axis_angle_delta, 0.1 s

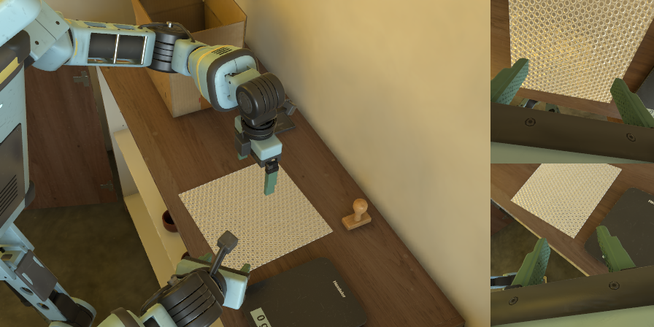R 500 92 982, -3 77 -64, 100 4 0, 60. L 464 357 940, -1 0 -100, 75 -66 0, 104. Camera 699 -421 1840, -21 64 -73, 94 34 2

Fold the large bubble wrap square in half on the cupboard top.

right position: 0.0 0.0 -0.4; rotation: -0.63 0.78 0.00 0.5
left position: -0.1 0.1 -0.4; rotation: 0.78 0.63 0.00 0.5
